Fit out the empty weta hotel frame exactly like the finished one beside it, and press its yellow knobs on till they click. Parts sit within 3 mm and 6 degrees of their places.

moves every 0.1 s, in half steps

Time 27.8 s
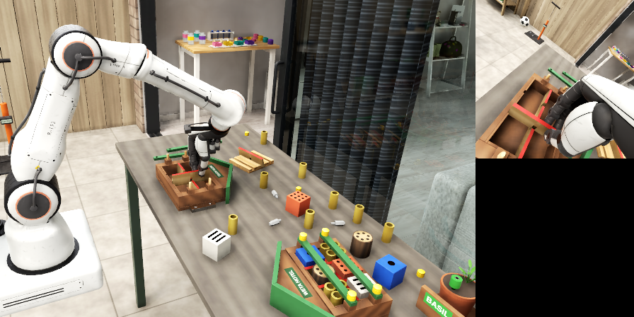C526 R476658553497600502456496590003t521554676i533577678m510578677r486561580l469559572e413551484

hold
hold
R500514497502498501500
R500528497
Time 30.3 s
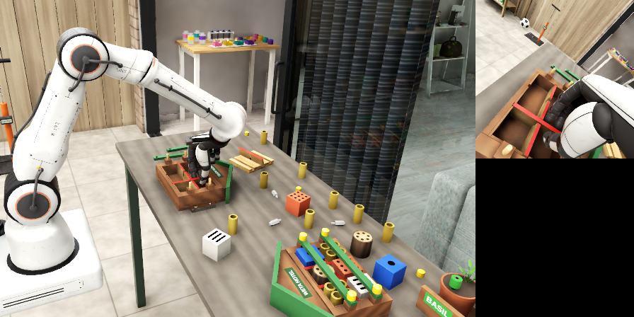C526 R476665553496600505456494589015t521548677i533585678m509584678r486558590l469555580e417553485

R498496499t500497500i500503500m500503500r500500503l500500503
R498478499t500492500i500508500m500508500r500499502
R503460502t500492500
R520448520
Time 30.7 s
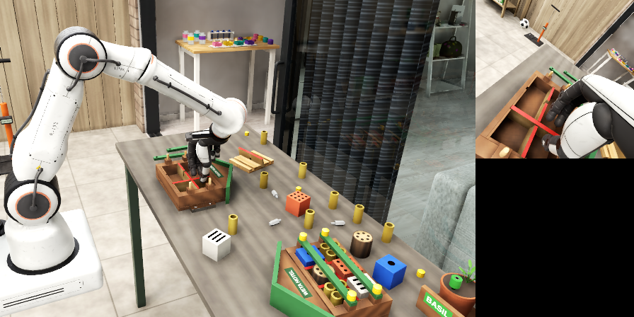C526 R477661553496600505456494589028t521542677i533591678m509592678r486557594l469555584e415552485

R537452537500502500500
R537470537497516500500
R530488530497530500500
R530494530501536498500
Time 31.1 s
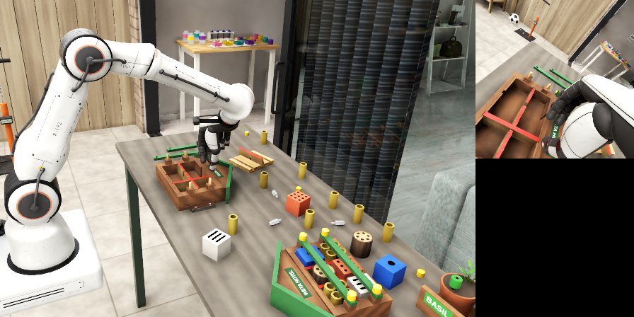C526 R484654561495600503466495594032t521540677i533593678m509593678r486557594l470555584e417554487

R536494536501536498500
R539496538500538497500
R540496540500538497500
R539494541500538497500
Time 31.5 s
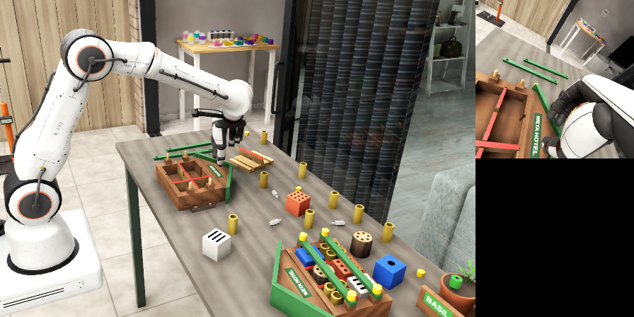C526 R493653569496600503493497600032t521540677i533593678m509593678r486557594l470555584e418554489

R541496542500538497500
R542496541501536496500
R540496540501538496500
R540494540500538497500
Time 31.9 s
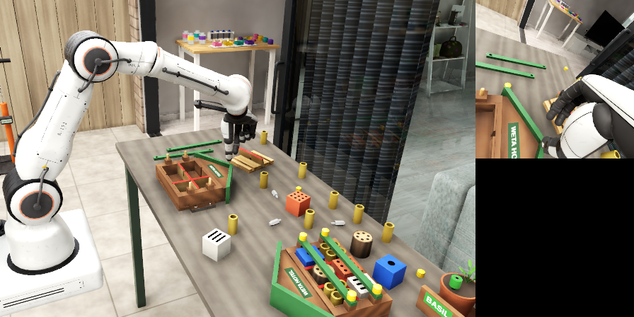C526 R502653579497600502520498598032t521540677i533593678m509593678r486557594l470555584e419556492

R539496541500538497500
R542496541501536496500
R541496542499536494500
R542496541498538496500
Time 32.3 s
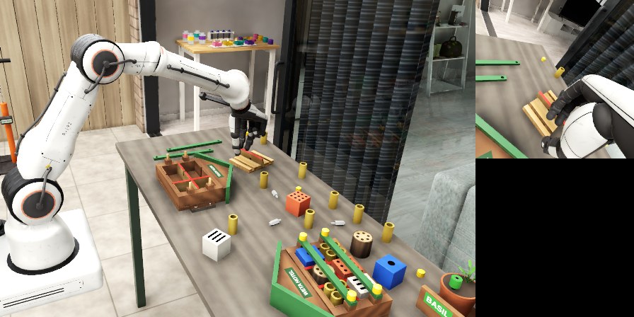C526 R511652588498600501546500589032t521540677i533593678m509593678r486557594l470555584e421558497

R539496541500538497500
R536496536500538497500
R534498532500534497500
R537506537500526497500
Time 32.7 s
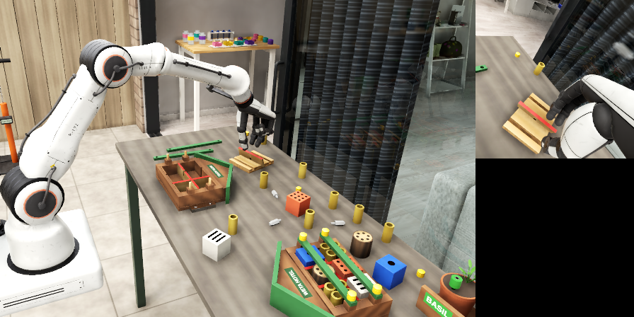C526 R519652596498600500568501573032t521540677i533593678m509593678r486557594l470555584e424563504

R539516538500518497500
R530528530
R518530516
R508518503
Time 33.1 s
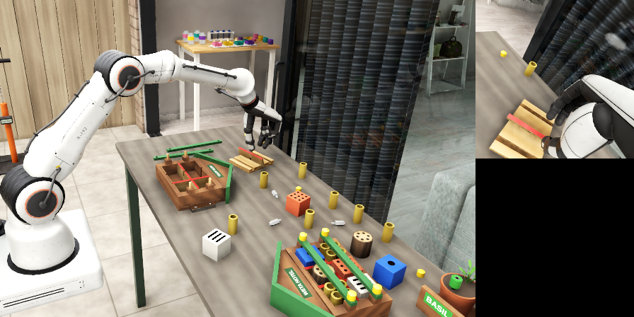C526 R526657603499600500574501567032t521540677i533593678m509593678r486557594l470555584e429570511

R501504498
hold
hold
hold
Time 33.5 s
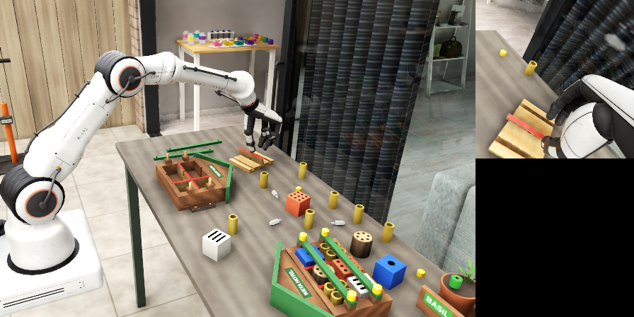C526 R526658603499600500574500567032t521540677i533593678m509593678r486557594l470555584e429570511

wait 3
R501496496
hold
R500498497
hold
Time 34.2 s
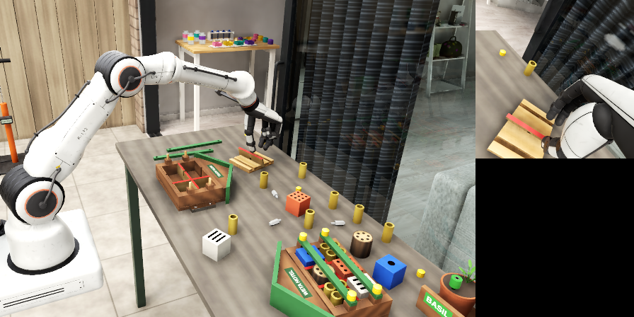C526 R526658603499600500574500567032t521540677i533593678m509593678r486557594l470555584e430570511

R500508497t500506500i500494500m500494500
R501526498500500497500
R502540497i500494500m500494500
R500542497t500504500i500494500m500494500
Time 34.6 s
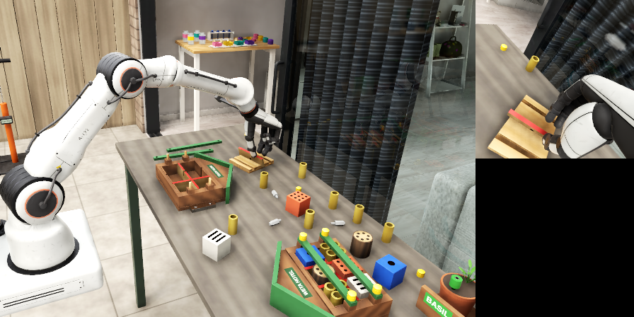C526 R527665603500600500574500567019t521546677i533586678m509586678r486557594l470555584e430571512

R500526497t500501500i500494500m500494500
Rt500499500i500494500m500494500
Rt500498500i500494500m500494500
R500498497t500498500i500494500m500494500
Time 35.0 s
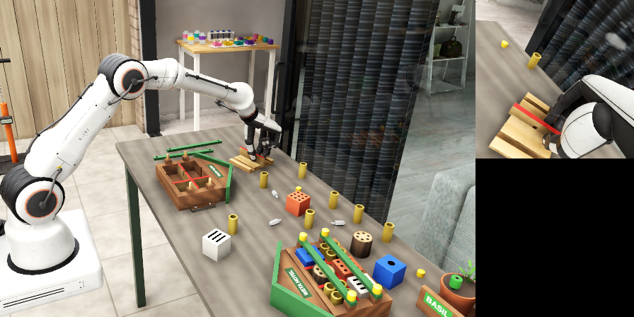C526 R527667603501600500574500567013t521546677i534579679m509579678r486557594l470555584e431572512

Ri500494499m500494499
Rt500505499i500497499m500498499
Rt501513497i499496498m500496497r500501497l501501498
Rt500506500i500499500m500499500r499500500l501500500
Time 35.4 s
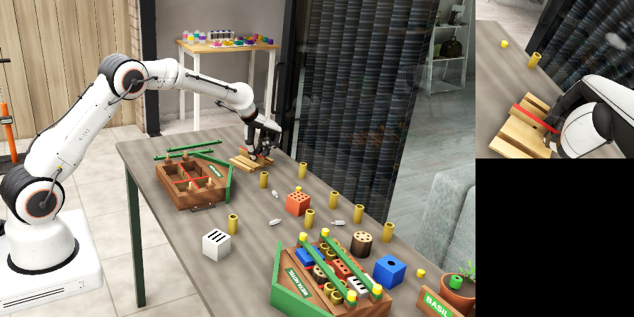C526 R527667603501600500574500567004t521549676i534575678m509575677r486558592l470556583e431572512

Rt500504499i499496499m500497499r500500499
Rt501511497i498492497m499493497r500500497l500501497
Rt502519493i497489495m499489494r500500496l501500496
Rm499490495r500500496l501501496
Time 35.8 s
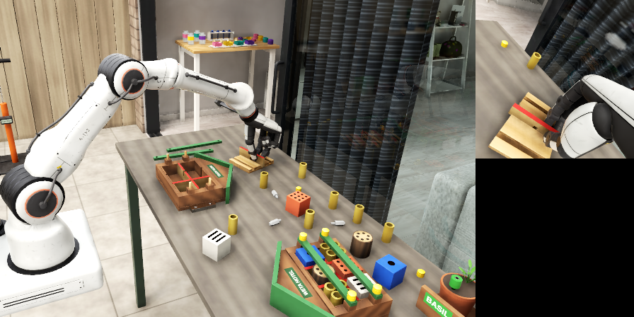C526 R527667603501600500574500567003t521549676i533573677m508574677r486557589l470556580e431572512

Rt502520493i498489496m500490495r500500496l501501497
Rt502519494r500501496l501501497
R497496498r500501496l500501497
R495480496r500501496l500501497
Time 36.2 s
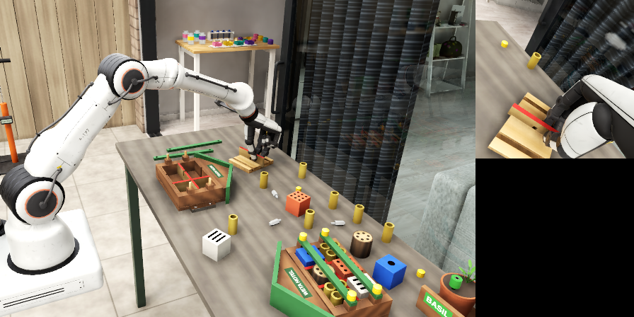C526 R527667603501600500574500567003t522549676i534573678m510573677r486558585l470557576e431572512

R492460494
R476446482500498500500r499501496l500501497
R454444471499496502500
R452456470499486502500
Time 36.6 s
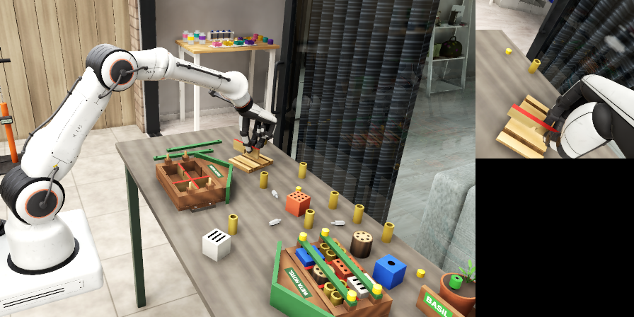C526 R520656599501600500572500569003t522549676i534573678m510573677r486559581l469559573e425566508

R463474476499472502500r500502499l500501499
R465486477499464502500
R456484472500462503500
R451478469500464503500
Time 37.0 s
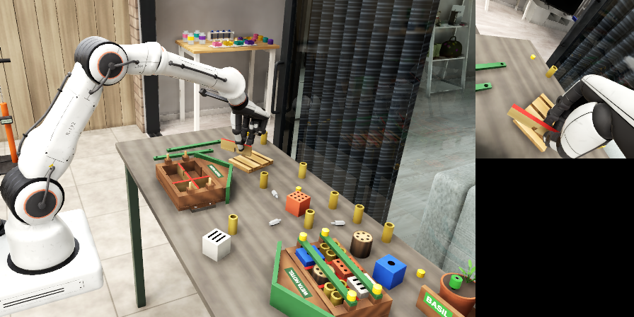C526 R512653594501600499552500585003t522549676i534573678m510573677r486560580l469560572e421560502

R452480467500464503500
R451482469500464503500
R451482469499462502500
R452480470499462502500
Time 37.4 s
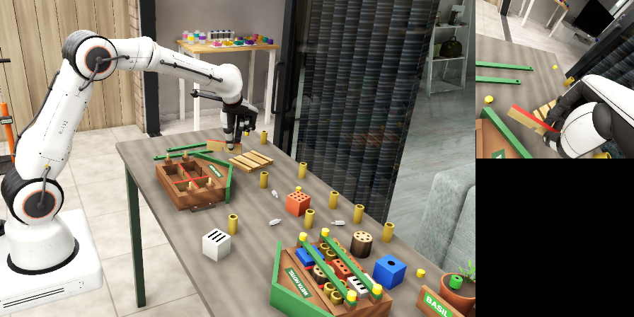C526 R501649588502600499527500596003t522549676i534573678m510573677r486560580l469560572e417556496

R451480469499464504500
R451482469499464504500
R451482469498462503500
R451482469498462503500
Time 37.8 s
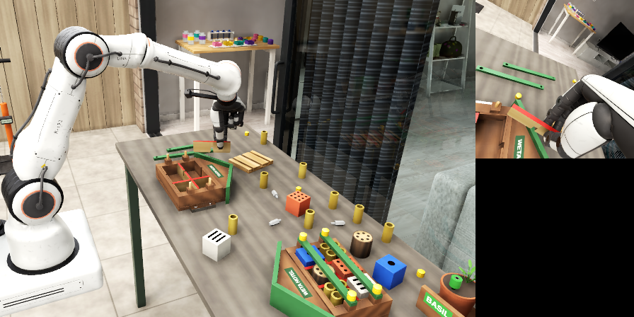C526 R491645581502600499500501600003t522549676i534573678m510573677r486560580l469560572e414553492

R452480470499464504500
R451482469499464504500
R451482469498464503500
R456484472498464503500
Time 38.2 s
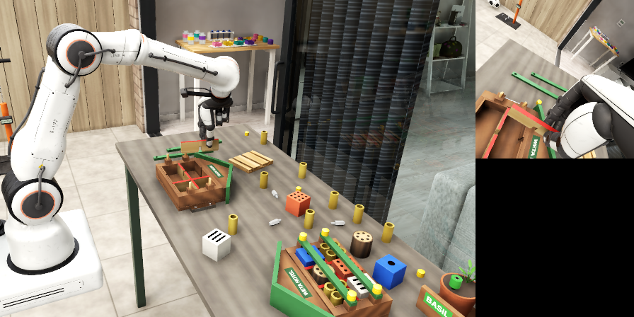C526 R481641575501600499474501596003t522549676i534573678m510573677r486560580l469560572e411552489

R459488475498464503500
R456498472498470503500
R449512468499480502500
R457534474499490502500
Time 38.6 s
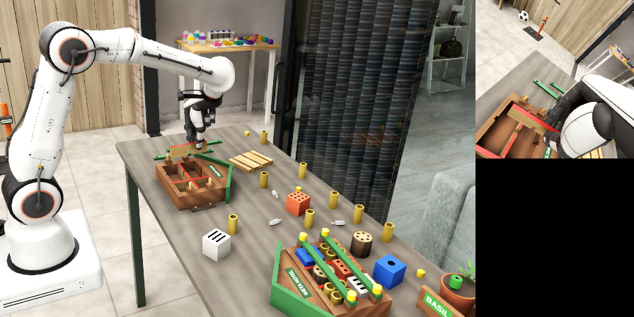C526 R471643569502600499456501590003t522549676i534573678m510573677r486560580l469560572e408550487

R473550483
R490552493
R496544495
R497524498
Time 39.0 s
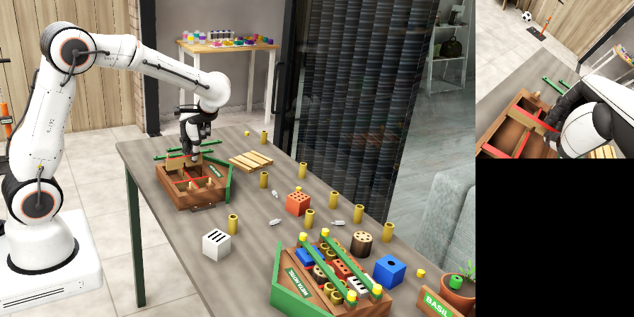C526 R469653568501600498455502590003t522549676i534573678m510573677r486560580l469560572e408550487

R500506497t503520494m498490495r499501499
hold
hold
R500504500500502503500
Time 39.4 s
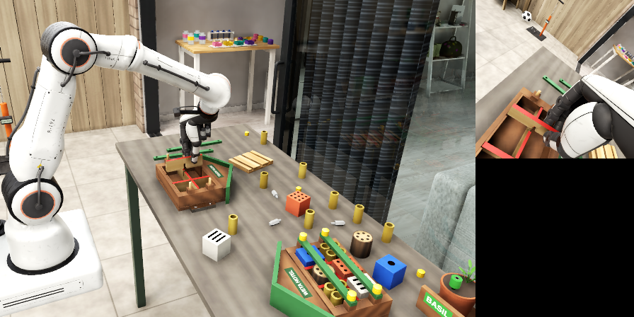C526 R469653568500600499456502590003t522549676i534573678m509573677r485561579l469560572e409550487

R500512500502504504500
R501516498
R500514497
R498514496
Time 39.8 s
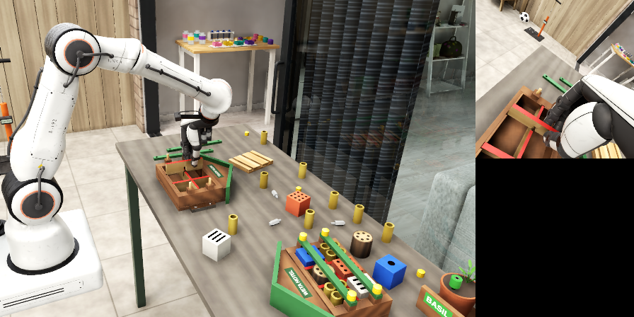C526 R469657568499600499457500590003t522549676i534573678m509573677r485561579l469560572e410551488

R497514498
R498510499
hold
hold
hold
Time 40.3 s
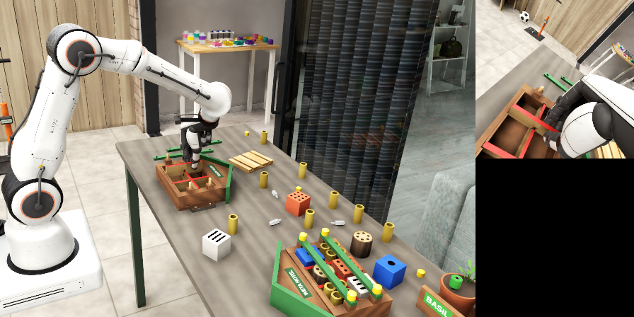C526 R469659568499600499457500590003t522549676i534573678m509573677r485561579l469560572e411552489

R500512497
R500528497
R500534497500498500500
R498528499
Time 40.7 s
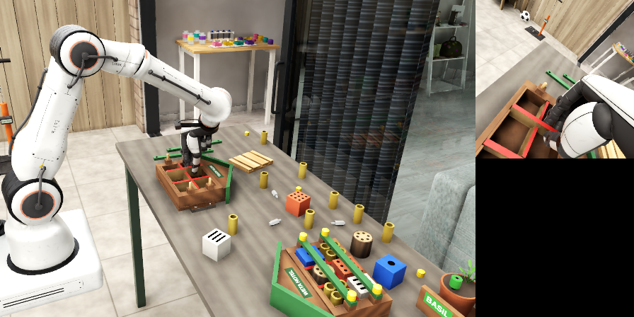C526 R469664568499600499456500590003t522549676i534573678m509573677r485561579l469560572e413553490

R498516499
hold
hold
Rt501510497i498495498m499495498
Rt501500500i500499500m500499500
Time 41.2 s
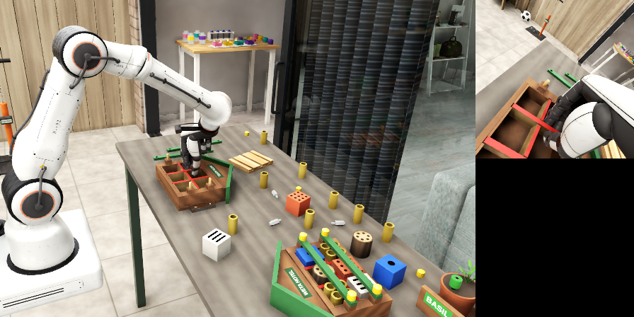C526 R469666568499600499456500590003t522549676i534573678m509574678r485561579l469560572e414553491

Rt500499500i500501500m500501500
Rt500499500i500502500m500502500
Rt500499500i500503500m500503500
Rt500498500i500503500m500503500
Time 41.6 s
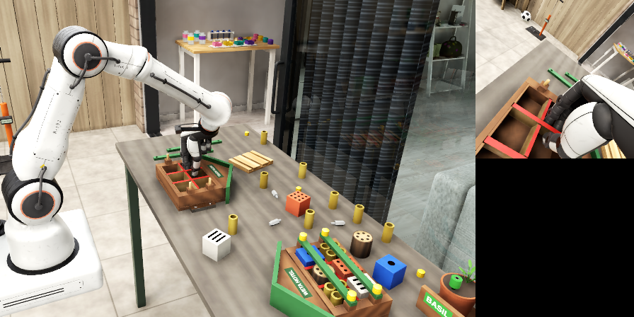C526 R469666568499600499456500590008t522547677i534576678m509576678r485561579l469560572e414553491

Rt500496500i500504500m500503500
Rt500498500i500506500m500506500r500498503l501498503
Rt500501500i500507500m500507500r500499505l500498504
Rt500503500r501496507l501497508
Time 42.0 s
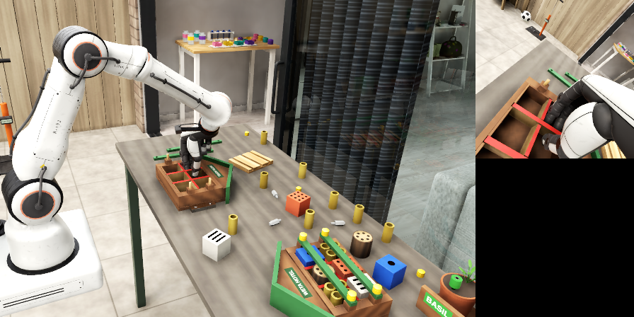C526 R469666568499600499456500590016t522545677i534583678m509582677r486559584l469558576e414553491

Rt500504500r500498508
Rm500503501r500499506l501499505
Rr500500503
Rr500500502
Rm501502500
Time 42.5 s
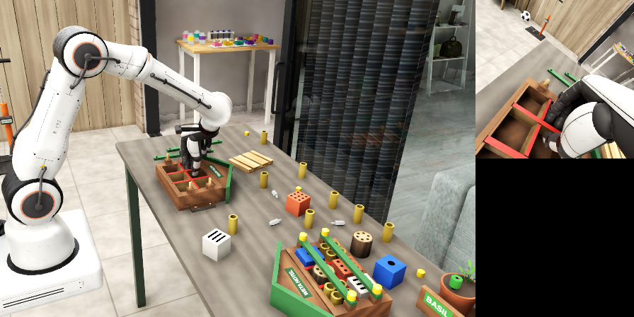C526 R469666568499600499456500590015t522548677i534584678m509584678r486557591l469556582e414553491

R497488498t500495500i500506500m501509500r500500502l501500502
R498468499t499489500i500512500m501516500r500500502
R512452491t500484500i500516500m500523500
R537446480t500483500i500517500m500526499r500500501
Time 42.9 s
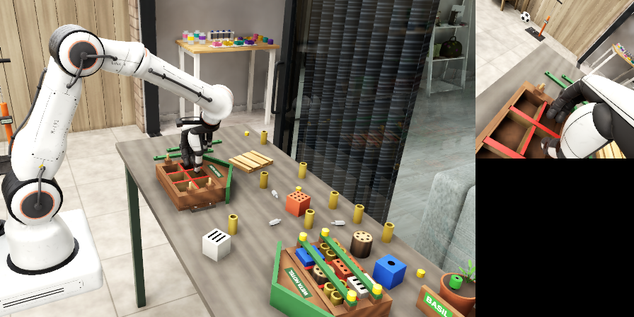C526 R470661568499600499456500590039t521538677i534596678m509600678r486557593l470556584e412552489

R556456471500508500500t500482500i499517500m500519499
R556476471499522502500t500485500i499514500m500509500
R556490471500532500500m500501501
R564494467500536500500i500504500
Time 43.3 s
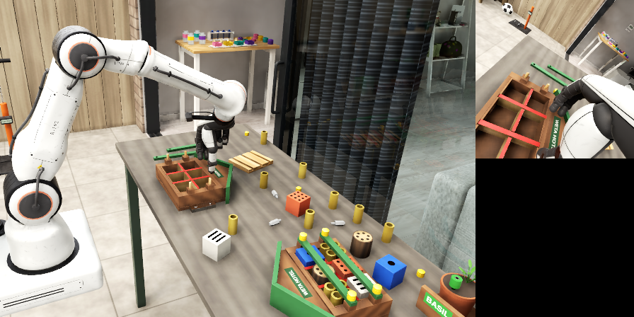C526 R484654561498600500473500596077t521518677i533615678m509617678r486557593l470556584e414552487

R573492462498536499500m500498501
R576492461500536497500
R573492462501536496500
R573494462500536497500
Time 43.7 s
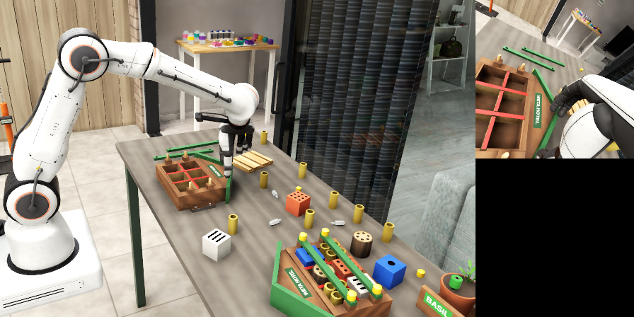C526 R500653553498600500500500600077t521517677i533616678m509616678r486557593l470556584e417553484

R576494461500538497500
R574494463500538497500
R573492462500536497500
R574492463498536496500
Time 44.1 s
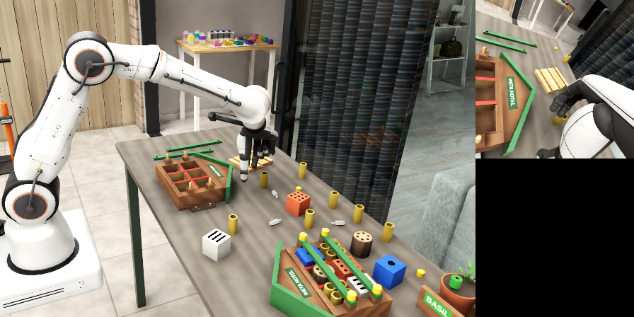C526 R517652546498600500527501596077t521517677i533616678m509615678r486557593l470556584e421554482

R576494461498538496500
R574492463501536496500
R574492463501536496500
R574494463498538496500
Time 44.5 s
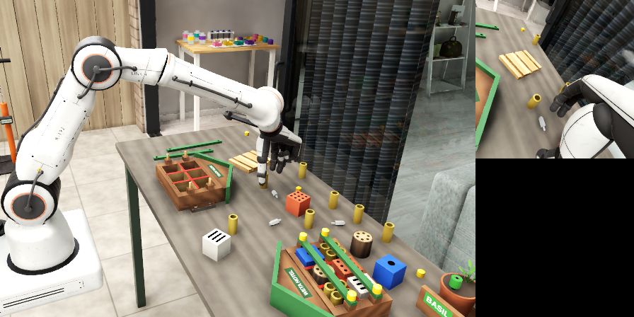C526 R533651538498600500553501585077t521517677i533616678m509615678r486557593l470556584e425556481

R572494463498538496500
R565492468501536496500
R562498469501530496500
R560508469498522496500
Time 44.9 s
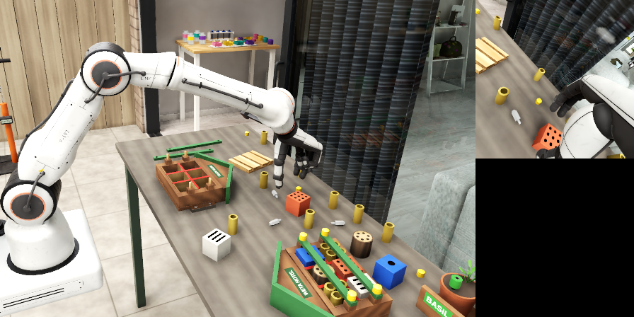C526 R548651531499600501572500570077t521517677i533616678m509615678r486557593l470556584e430559481

R551518475498512496500
R535526483500504497500
R517524490
hold
